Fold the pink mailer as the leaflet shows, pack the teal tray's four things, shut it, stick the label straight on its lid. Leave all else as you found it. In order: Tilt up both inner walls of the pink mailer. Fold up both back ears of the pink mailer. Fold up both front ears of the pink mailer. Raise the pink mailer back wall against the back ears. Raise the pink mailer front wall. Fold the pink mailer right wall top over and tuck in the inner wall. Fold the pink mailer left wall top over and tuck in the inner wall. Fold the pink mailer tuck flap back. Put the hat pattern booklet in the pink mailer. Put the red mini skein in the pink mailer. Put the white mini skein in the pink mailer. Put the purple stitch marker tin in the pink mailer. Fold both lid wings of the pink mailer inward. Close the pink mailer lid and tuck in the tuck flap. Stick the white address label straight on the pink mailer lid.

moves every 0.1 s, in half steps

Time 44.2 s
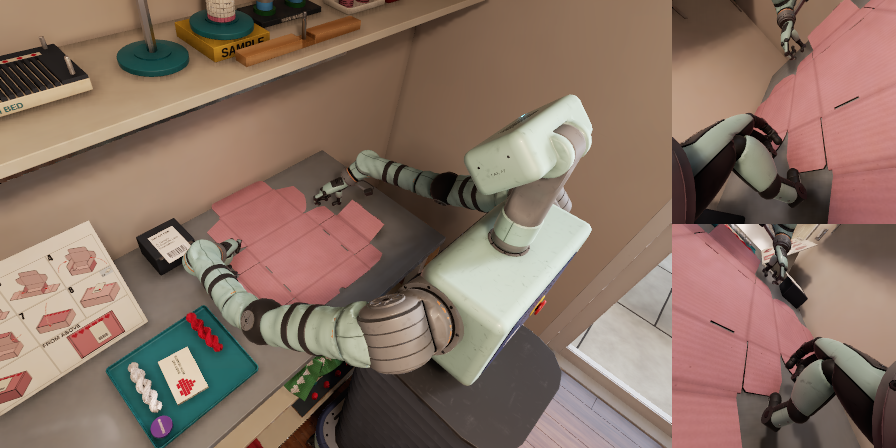C547 R518749501483599495405483475025t513513590i513565592m505537562e598688464 L452749436505598516473517405025t513487590i513435591m505463563e486688355

R497526497 L504526501
R499524499 L504524501
R501512499 L503512500
R503504494 L504504499
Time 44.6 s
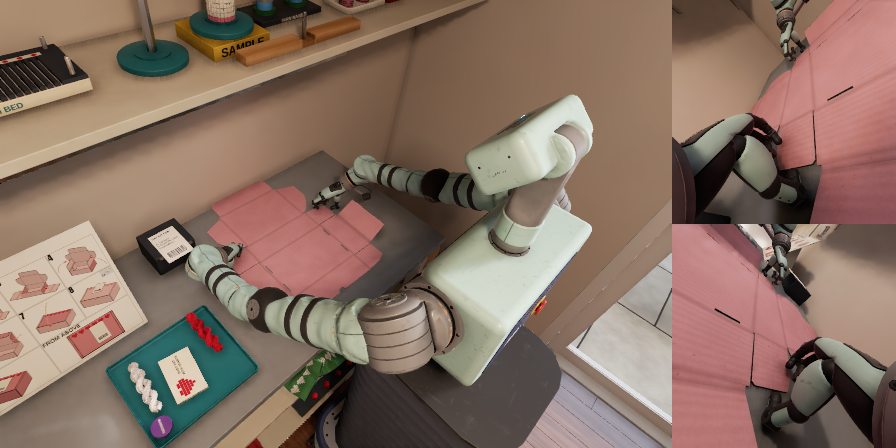C547 R517754501483598495405482475025t513513590i513565592m505537562e590684463 L453754437505598517474518405025t513487590i513435591m505463563e488686361

R498502490 L509502503
R493502487 L513502507
R494502489t502499501 L511502505
R498500493 L509500503
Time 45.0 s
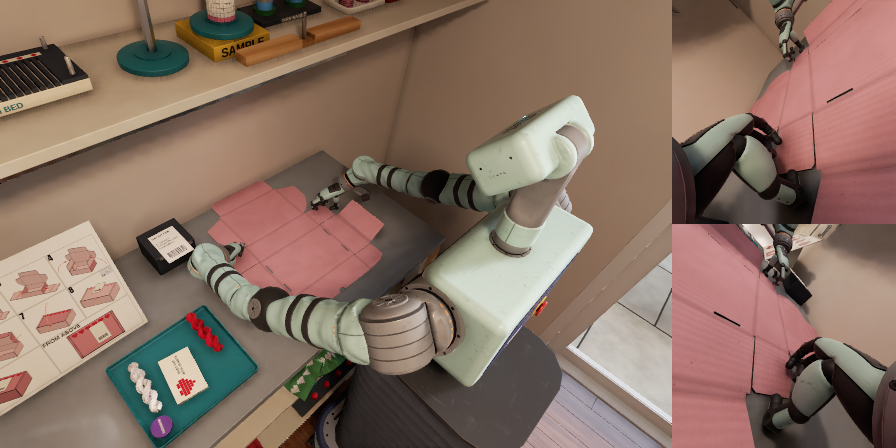C547 R517754500484599496405483475026t511513590i513565592m505537562e590685462 L454754438505599516473517405026t512487590i513435591m505463563e488687361

R498490493 L506490503
R497474492t504500501 L507474504
R494460489t504501500 L511460508t503499500
R491452483t504502499 L519452510
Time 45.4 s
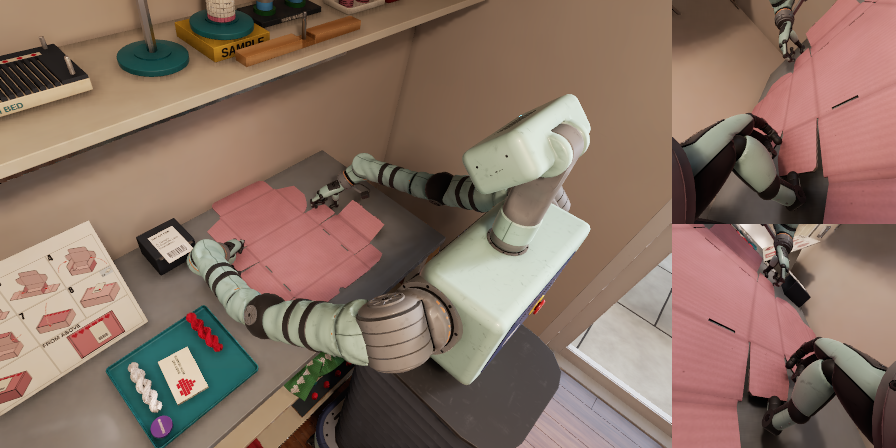C547 R516752500484599495405484475028t512511592i513565592m505537562e596688464 L454752439505599516473517405027t511489591i513435591m505463563e487688357

R485450475t504503498 L524448515t504497499
R478452471t505505498 L530454521
R471460467t506505498 L534460528t506496498
R465470461 L537470533t507496499
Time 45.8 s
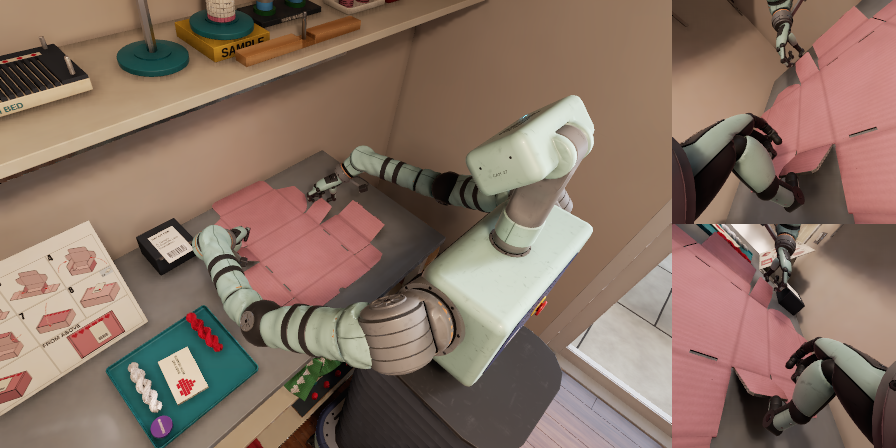C547 R512740495484599496405483475026t511512590i513565592m505537562e599688465 L459740443504599516473517405026t510488591i513435591m505463563e485688354

R458486454t506504499 L545486540t507496499
R455502451500500503500t507502499 L549502544504498499500t507498499
R455518451497500511500 L550518546511498497500t506500500
R457530453495500520500t505496501 L547530543520500494500t505504501
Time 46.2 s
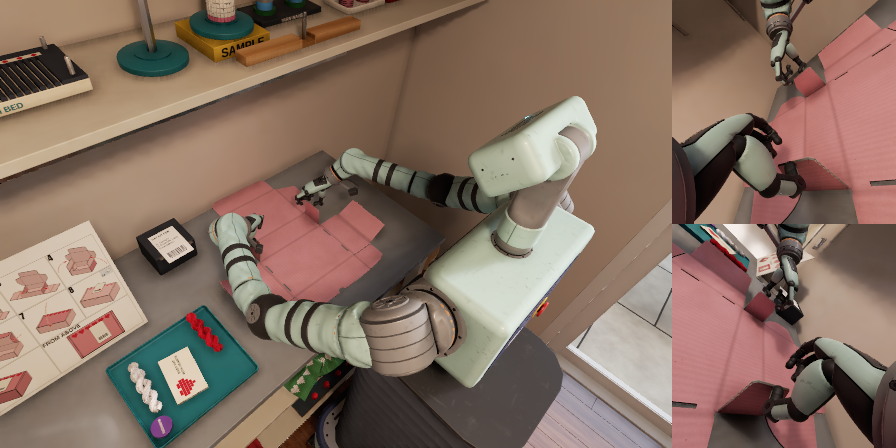C547 R503738486481598495405480475020t517518588i513565592m505537562e595688462 L468738452505598519474520406020t517481588i513435591m505463563e489689358

R463530458492502526500t502495502 L542532538525500494500t502505502
R471528464493502527500t500496501 L537528528525500494500t500504502
R483532472496500524500t499497501 L531530516523500494500t498503501
R490532482496500521500t498498501 L521532510521500495500t497502501
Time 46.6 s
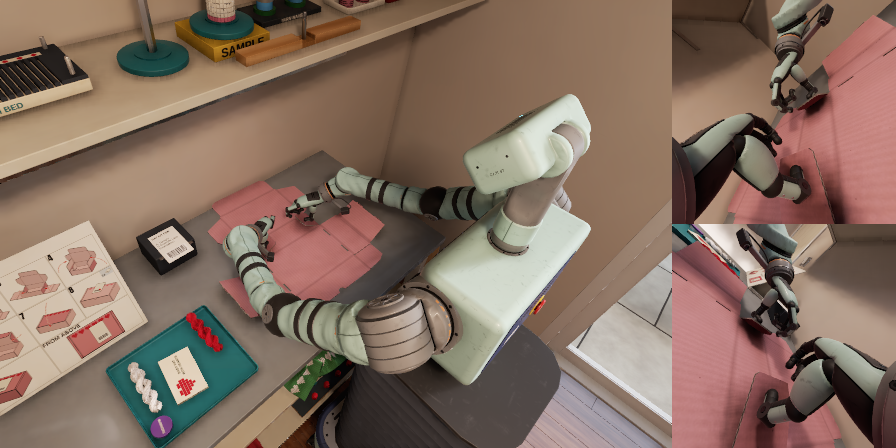C547 R495746478464593491410462477025t518513590i513565592m505537562e591694454 L476746460511593536475537411025t518487590i513435591m505463563e497694362

R496528490495500517500t497499501 L510530504518500495500t497501500
R500522494496500513500 L504524501514500497500t497501500
R501512496t497500500 L503512500
R500504497501500499500t497500500 L503504500499500501500t496500501
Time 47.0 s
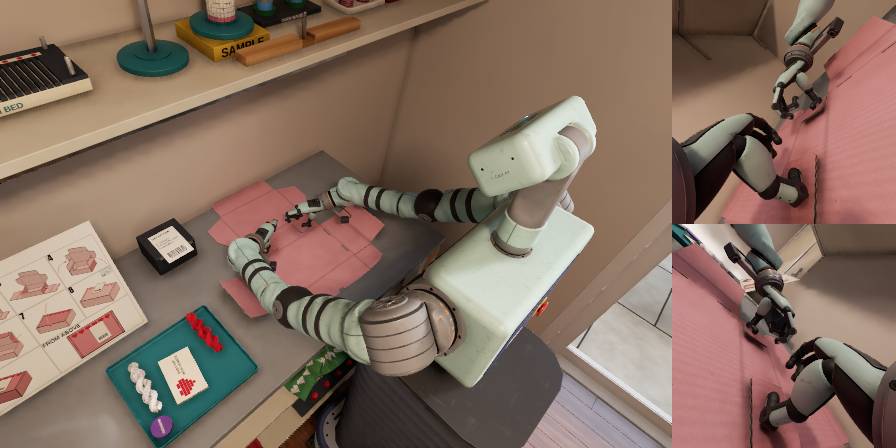C547 R494749477455589488414454478026t515513591i513565592m505537562e585692451 L477749460513588545476547415026t514487590i513435591m505463563e500693367

R499470504504500487500t498500500 L496468501486500503500
R499430504508500474500 L496430501473500508500
R504410499508500469500e536478552 L500412497469500509500e443472467
R517416500508500472500e522462552 L500416483473500508500t501500499
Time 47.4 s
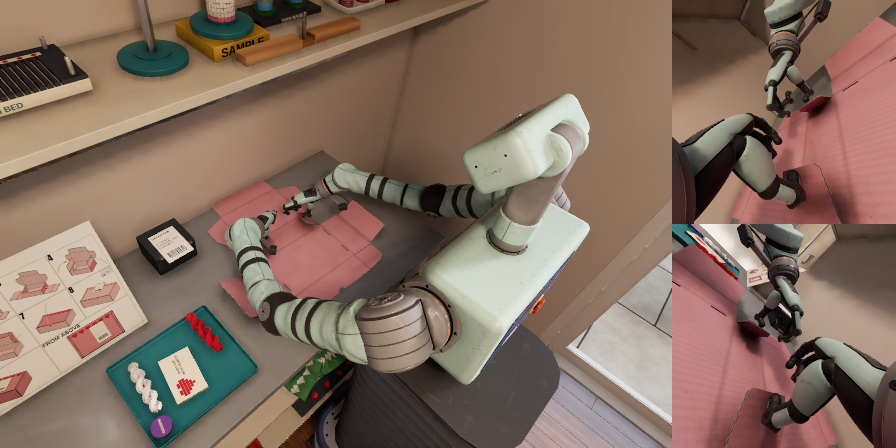C547 R494739478471595493408470476026t513513590i513565592m505537562e593691458 L476739461508595529475530408026t512488591i513435591m505463563e492691361

R555446506504500482500e549484544 L492444445482500505500t501499499
R592474511501500493500t501500500 L487474410
R608490510 L490490393497500500500
R609496505499498499500 L494494391
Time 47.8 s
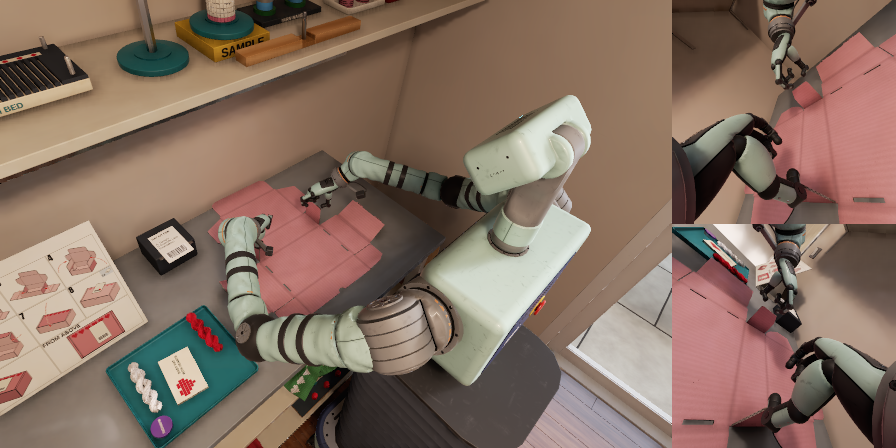C547 R511731480479598496405479476026t513513590i513565592m505537562e610692466 L474731444505598521474521406025t513487590i513435591m505463563e484691344

R606504491 L508504394497502500500
R603512474500500497500 L522512396
R600516463 L537516399
R597520455499500496500 L544520400499500499500
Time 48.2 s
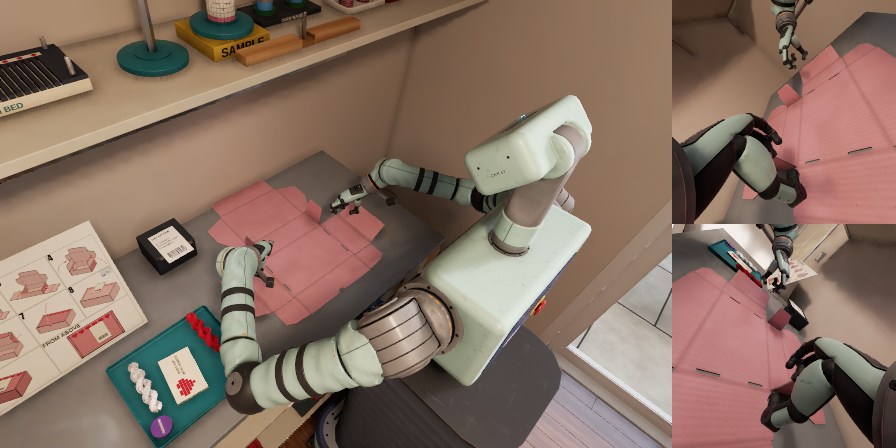C547 R533734475480598496405480476026t514513590i513565592m505537562e633694465 L478734421505598519474520406025t513487590i513435591m505463563e484694321

R595526453 L545526405496500499500
R590534453 L545534410
R574554458499498499500e564518457 L541552426
R556566465500500497500e542524454 L536566443497500500500
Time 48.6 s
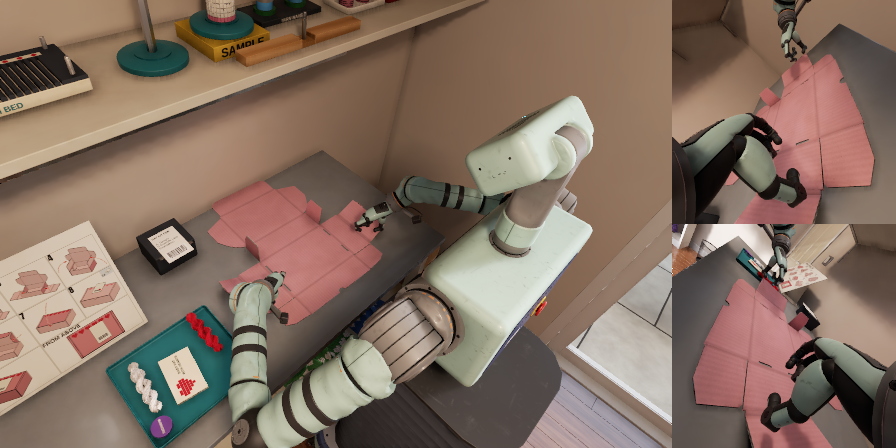C547 R550740466482598496405481475026t514513590i513565592m505537562e651697458 L487740404505598518474518405025t513487590i513435591m505463563e491695302

R531546480 L521546467
R511516494 L505516489
hold
hold
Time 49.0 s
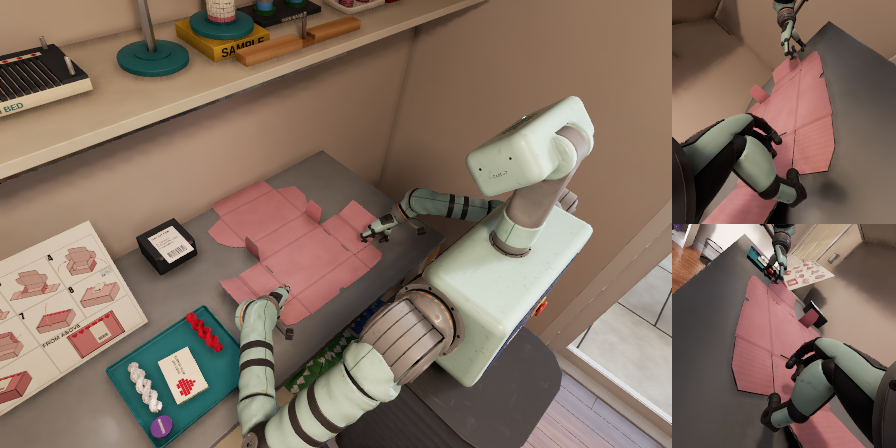C547 R556748463483598496405483476026t514513590i513565592m505537562e654699454 L490748398505599517474517405025t513487590i513435591m505463563e494697299

hold
hold
R501510496 L503510500500502500500
R500522494 L501522501
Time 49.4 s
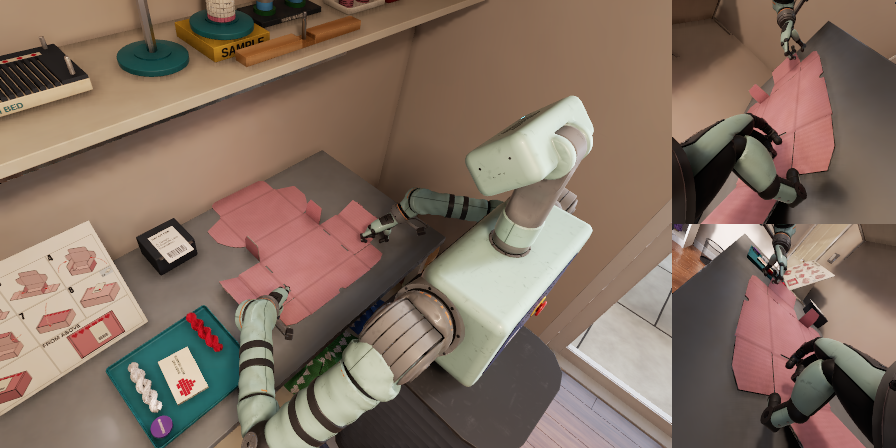C547 R556749463483598496405483476026t514513590i513565592m505537562e654699454 L490749398505599516474517405025t513487590i513435591m505463563e494697300

R499528496 L500528503e514516511
R500526497 L501526501
R501514499 L503514500
R501504496 L503502500
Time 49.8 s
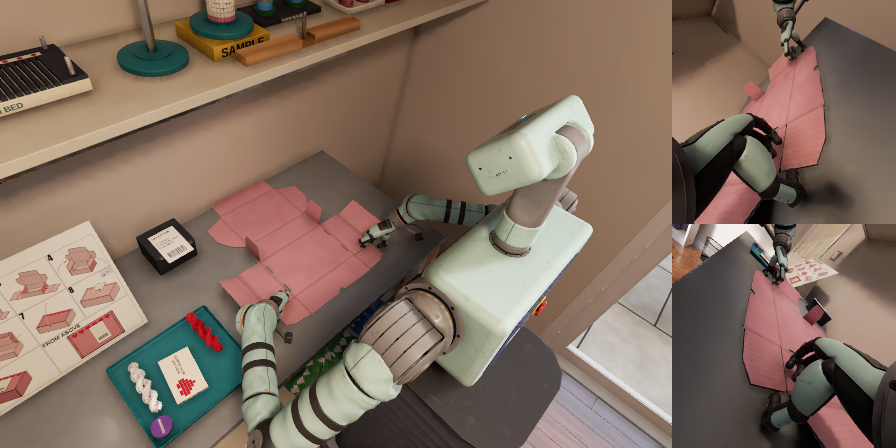C547 R556754462483598496405483476025t513513590i513565592m505537562e653701452 L490754399505599516473517405025t513486590i513435591m505463563e496700301

R496502493 L506502506
R490502490 L510502510t501501501
R491502492
R497500494 L506500503
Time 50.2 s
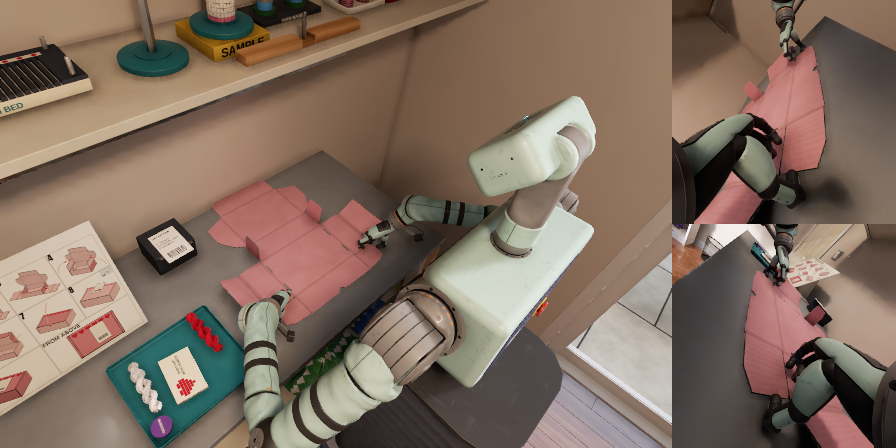C547 R555754461484599496405483475026t512512590i513565592m505537562e652701452 L491754400505599516473517405025t512487590i513435591m505463563e496700302

R496490496t502501500 L506488503
R494474494 L506474506t503500500
R493460490 L509460508
R490454485t503503499 L514454511t504498499
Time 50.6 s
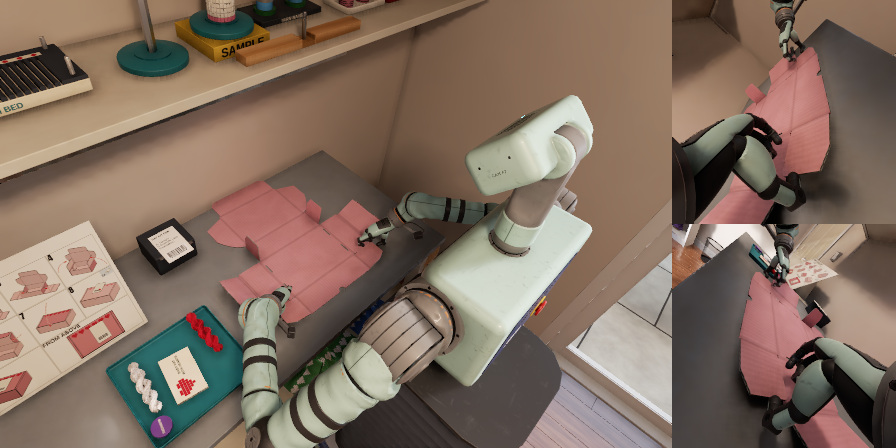C547 R554750461484599496405483475027t511511591i513565592m505537562e652700453 L492750401505599516473517405028t511490592i513435591m505463563e495699302

R481452479 L523452517t504497498
R476454474 L529454522t505496498
R470460468499502501500t505505499 L533460529t506495498
R464470465t506505499e472518495 L537470533t507496499
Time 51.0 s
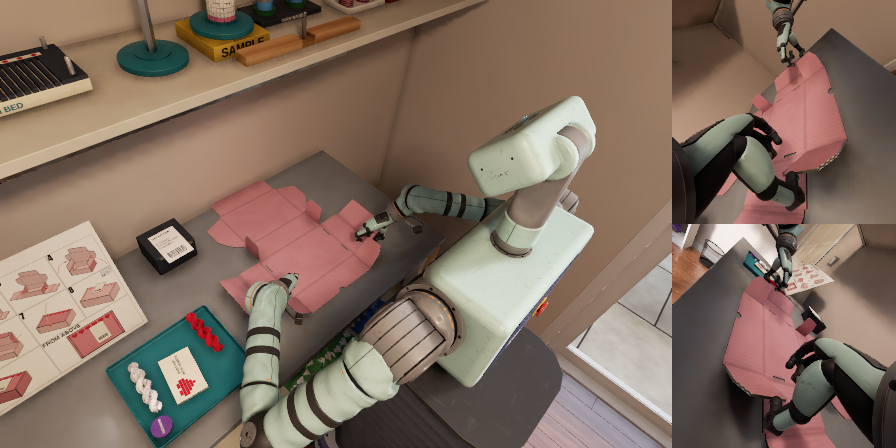C547 R550740456484599497405483475027t511512591i513565592m505537562e650699456 L496740405504599516473516405026t511487590i513435591m505463563e492698304

R457486458e463526486 L545486540t506497499
R451500453t506504499e459530479 L549500544503500497500t506499500
R451516453496500510500t506501500e468536464 L549516544513500496500
R454528455493500521500t504497501e482540452 L546528542520500494500t504505502
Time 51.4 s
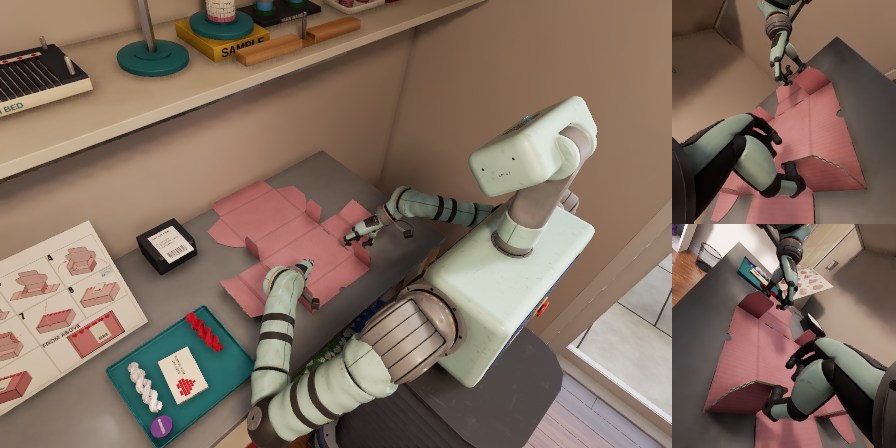C547 R540738447482598495405481476019t517520588i513565592m505537562e642704453 L506738414506598519473520406020t517482589i513435591m505463563e495703312

R461532460493502527500t501494502 L542528538525498494500t502505502
R473530465495502526500t499496502 L536530529525498494500t499504501
R483532472496500524500t498497501 L529532519525500494500t498503501
R487534482495500523500t497497501 L520534511523500494500t497502501e523512497
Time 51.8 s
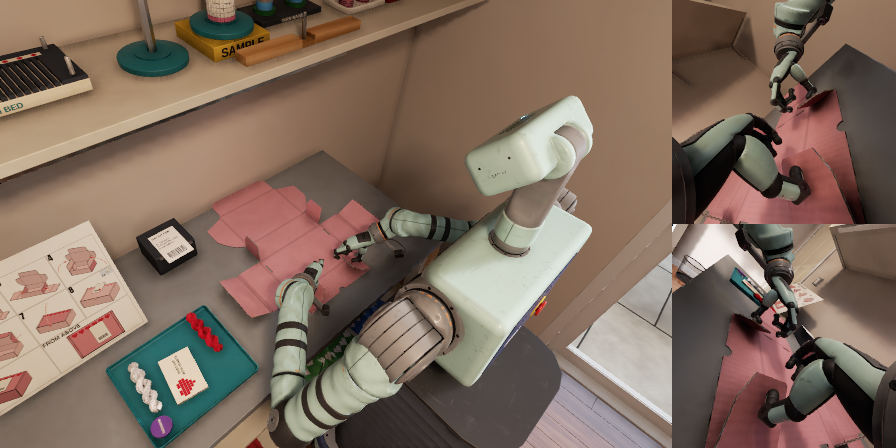C547 R533745440464593491410463477024t517514590i513565592m505537562e641710444 L513745421511593536475538411025t517487590i513435591m505463563e504709313

R493530490496500518500t497498501 L510530504517500494500t497501501e513506498
R497524497497500514500t497499501 L503524500511500497500
R500512500t497499500 L500512500507500498500t498500500
R501504499500500500500t497500500 L500502500500500500500t498500500
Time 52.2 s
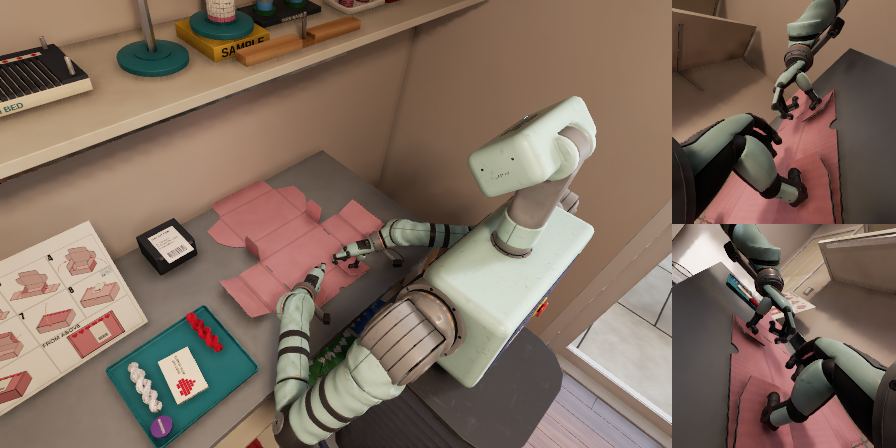C547 R532749439455588489414453479025t514514591i513565592m505537562e641710443 L515749422513589545476546415025t514487591i513435591m505463563e506709313

R497470500503498486500 L500470503486502503500t498501500
R496430501507498473500 L499430504473502508500
R502412507508500469500e474488530 L494412500469500509500
R506420508508502472500t501500500 L493420493472498509500
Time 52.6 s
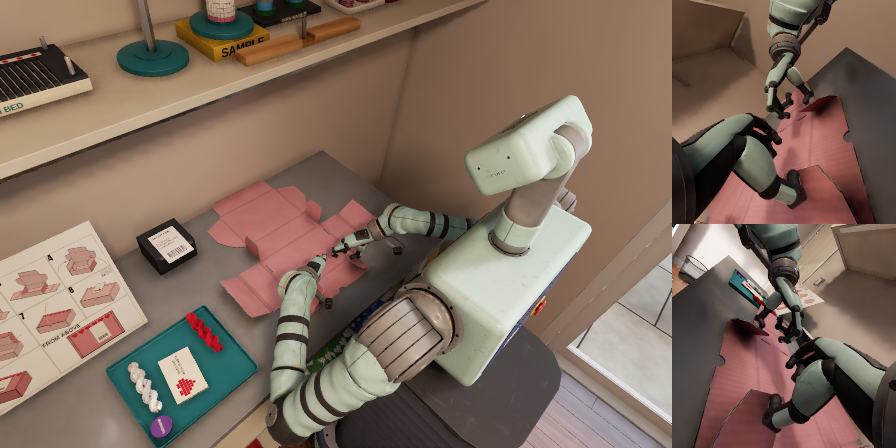C547 R532738439470595492408469476026t512513591i513565592m505537562e638709447 L514738422509595529473530409026t513488591i513435591m505463563e501708316

R507450504505502483500 L496450493483498506500t501499500
R506480500501500493500 L500480497494500503500
R501496499
hold
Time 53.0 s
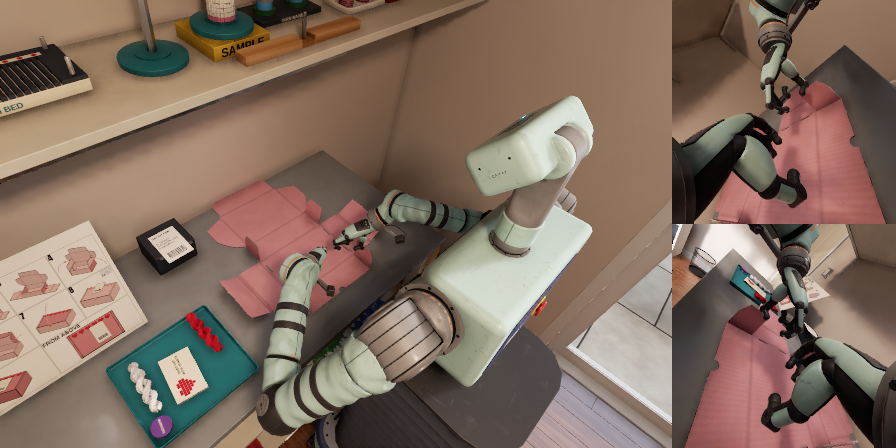C547 R533732440479598494405478476026t513513591i513565592m505537562e635707451 L513732421506597522473522406025t513487591i513435591m505463563e498706319

hold
hold
L500500497
hold
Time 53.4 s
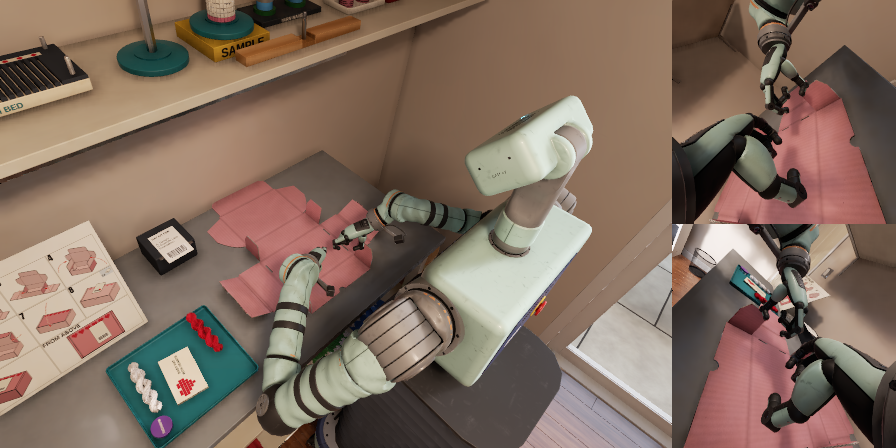C547 R533732440478597494405478476026t513513591i513565592m505537562e635707451 L513732421506597522473523406025t513487591i513435591m505463563e498706319

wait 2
Lt500500501i500499502
Lt500503506i500494508m500499509
Lt502511512i501485513m499488529
Lt501519512i502481511m498469539
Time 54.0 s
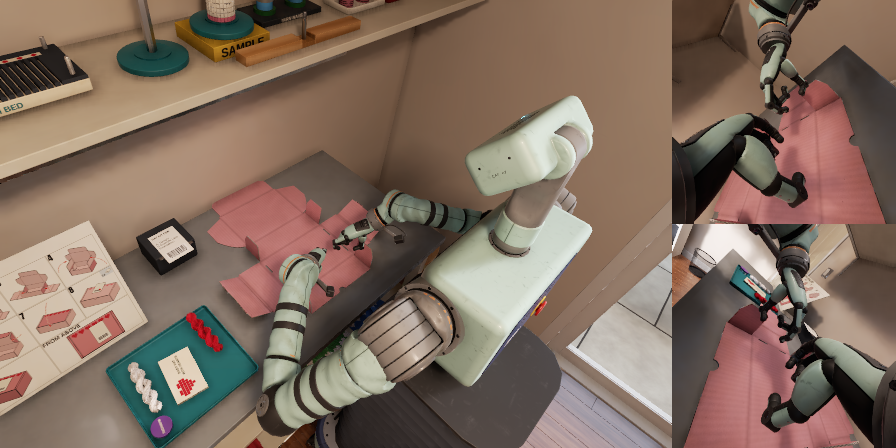C547 R533733440478597494405478476026t513513591i513565592m505537562e635707451 L513733421506597522473523406032t514490597i513428599m505463573e498706319

Lt501520507i504486506m499451533
Lt499513502i504494501m500462516
Lt498506499i503497499m500473503
Lt498502499m500488499
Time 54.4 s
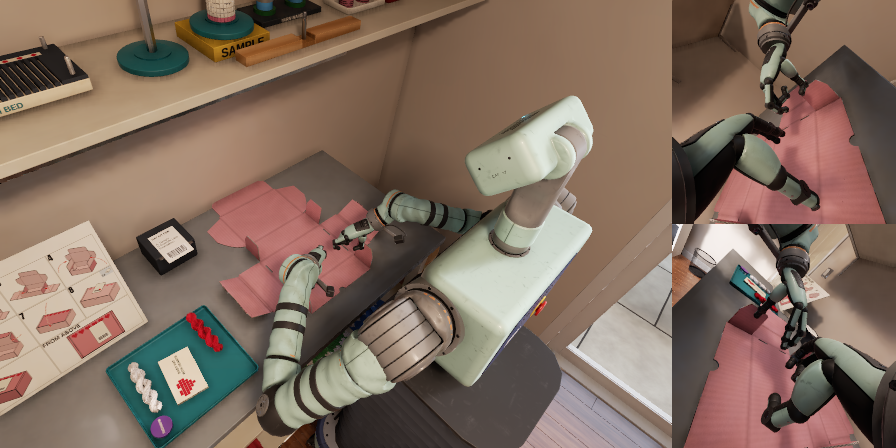C547 R533733440478597494405478476026t513513591i513565592m505537562e635707451 L513733421506597522473523406080t514509604i517415606m504415606e498706319

hold
hold
Lt500501500
hold
hold
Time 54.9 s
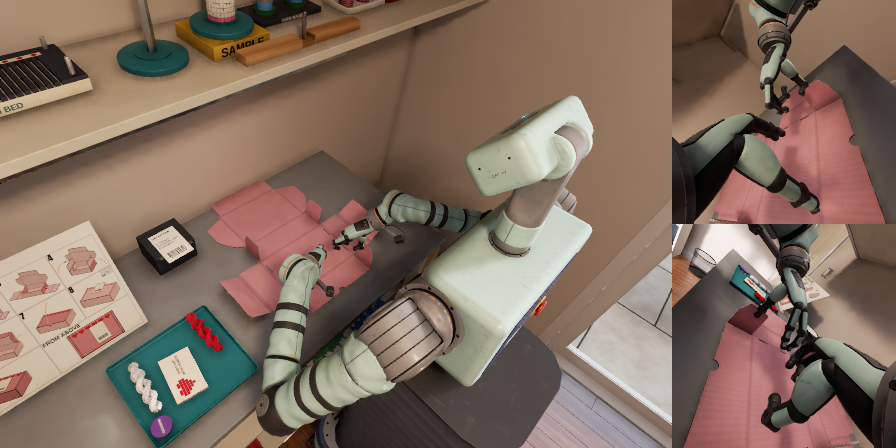C547 R533733440478597494405478476026t513513591i513565592m505537562e635707451 L513733421506597522473523406080t513511603i518415605m504410605e498706319

Rt501498504i500504505m500500505
Rt501492511i501512512m499503521
Rt501483513i502520512m498524538
Rt500479508i504519507m499544536
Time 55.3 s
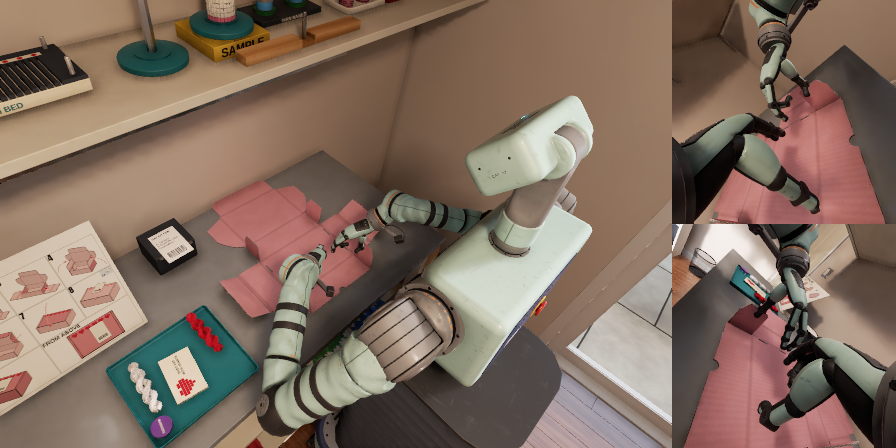C547 R533733440478597494405478476050t514502603i514582604m504546592e635707451 L513733421506597522473523406080t513511603i518415605m504410605e498706319

Rt500484503m499546523
Rt499492500i503504500
Rm500517500
Rt499499500
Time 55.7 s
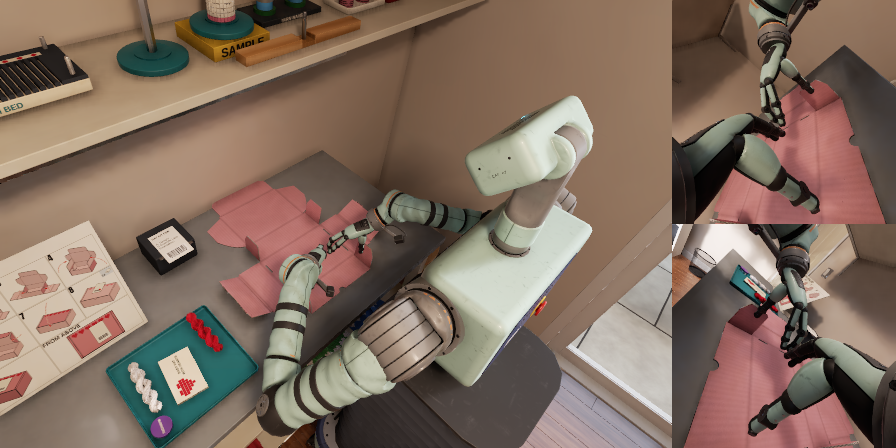C547 R533733440478597494405478476081t513490603i518589604m503587606e635707451 L513733421506597522473523406080t513511603i518415605m504410605e498706319

R493498502501496499500 L501496496500500503500t500496501i500502500m500504500
R465504510504486493500 L500492486502504510500t500491501i500507500m500510500
R439510519505476489500 L497488477503508517500t500489501i500509500m500512500e500496480
R428512522507472487500 L495486473503508517500t500487500i500506499m500512500e500496477
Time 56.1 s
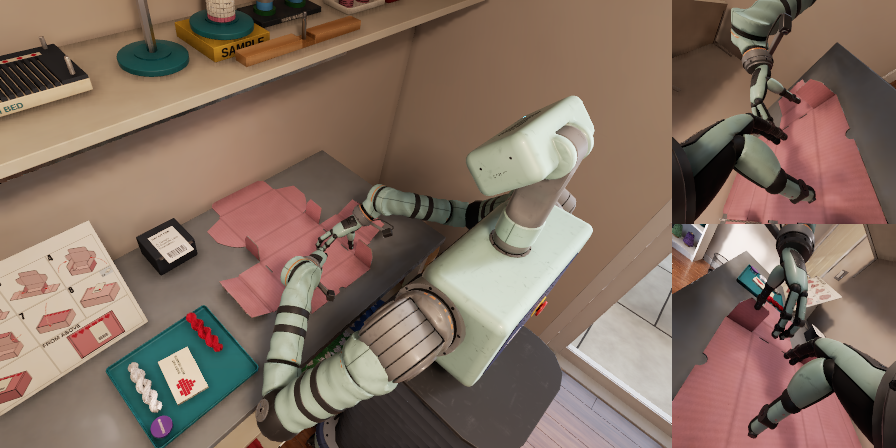C547 R523735443485599495408484464081t513489603i518589604m504589605e625704456 L512731418499597523468521408067t513501605i518423606m504420605e498705316

R430514521507472487500 L497486472503510517500t500488500i500507499m500512500
R438526518507474487500 L498488470503510520500t500488500i500509499m500512500
R452542515508474489500 L498486470503508520500t500487500i500510500m500512500
R475558506508472489500 L498486470505508518500t500488500i500512500m500512500
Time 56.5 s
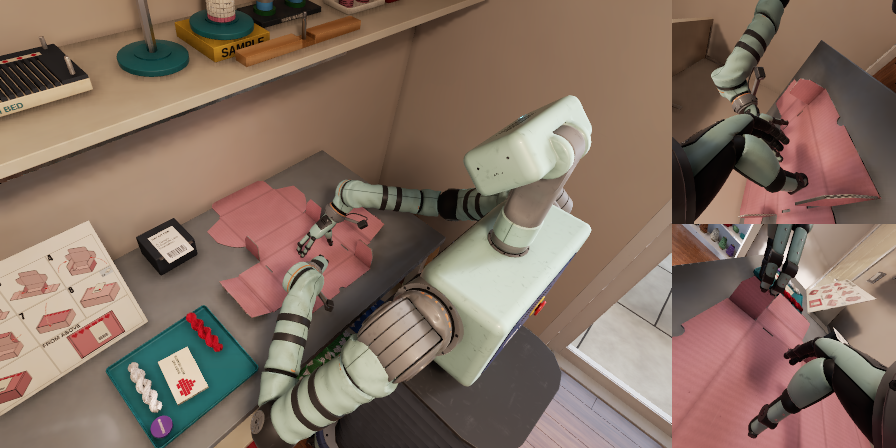C547 R511743447496600498417495445081t513489603i518589604m504589605e605697459 L511729412487596526459519411040t513487605i518433605m504435605e497703310

R493560502507476490500 L498486473505510518500t500489500i500511500m500510500
R500540500504488493500 L498488473503510520500t500495499i500505499m500502499
R503522500 L497492472503508520500t500502500i500501500m500501500
R503514500 L495498473505508518500t500498500i500502500m500502500
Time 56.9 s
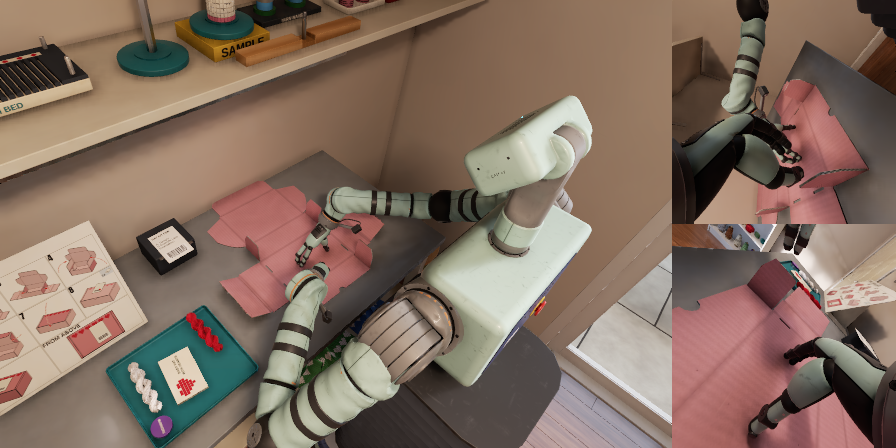C547 R511751447500600500422500438081t513489603i518589604m504589605e599697456 L509727406475592530450515414028t513481604i518440605m504440605e496701304

R503512500 L494506477503508517500t501489497i500508498m500505499
R503512500 L493516487502508518500t500501500i500501500m499500500
L491524494503508520500t500497500i500502500m500501500
Rm500500502 L493526502505510518500t501488497i500508498m500504499
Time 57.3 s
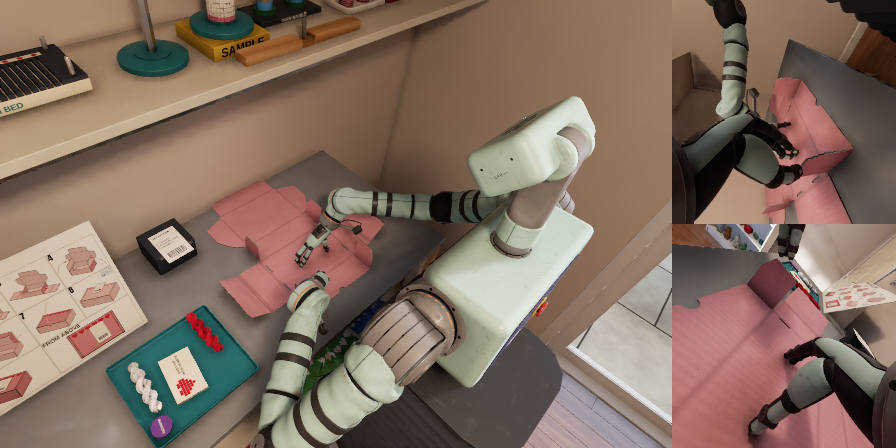C547 R511752447498600499422498438081t513489603i518589604m504590604e599697456 L507731403464587535443509418021t513477604i518444605m503442605e497700299

Rt500501500 L494526506505510518500t500502500i500499500m500499500
L494526506503508520500t499503501i500497501m500500501
L496526504503508520500t499508502m500498501
Rm499501502 L496526504503508517500
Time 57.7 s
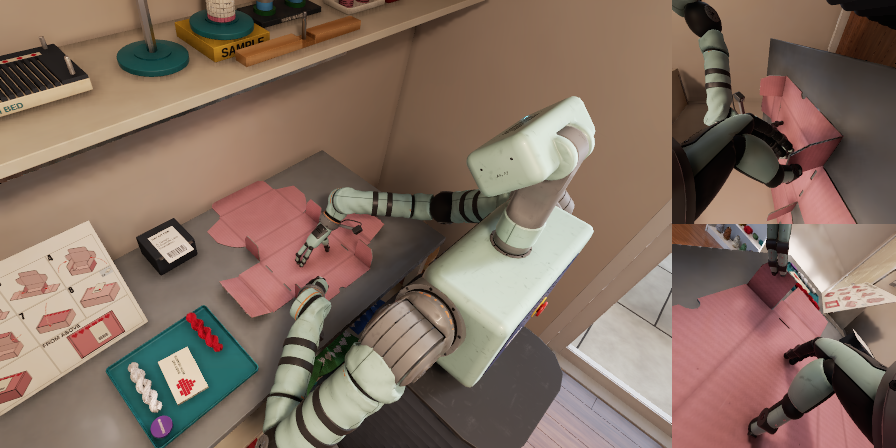C547 R511751448498600499422498438081t513489603i518589604m504590605e599697456 L506737405455580540437503422022t513478604i518443605m503443605e499701299

L496522504502508516500
L497512503502504510500
hold
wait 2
Rt499501500
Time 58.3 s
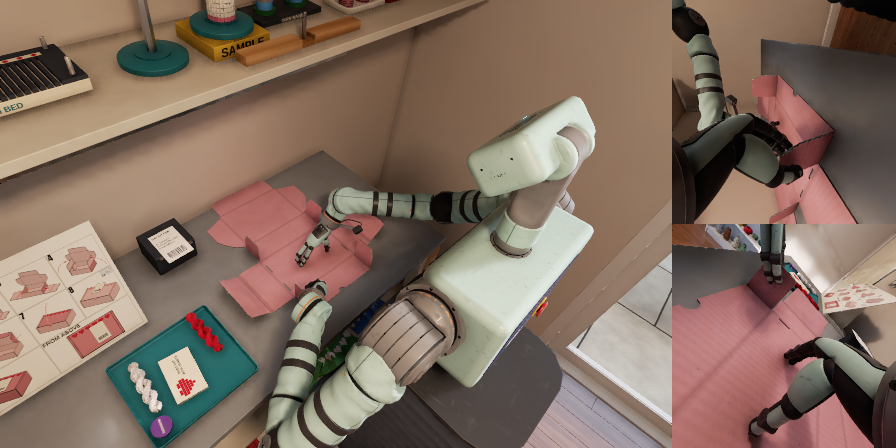C547 R511751448498600499422498438081t513489603i518589604m504589605e599697456 L505739405451577542435500424023t513478604i518443606m504443605e500702299

Rm498501501
L496498501
Rt500501500
hold
Rt501502500
hold
Rt501503501m499502501
Rt501503501
Rt501504501
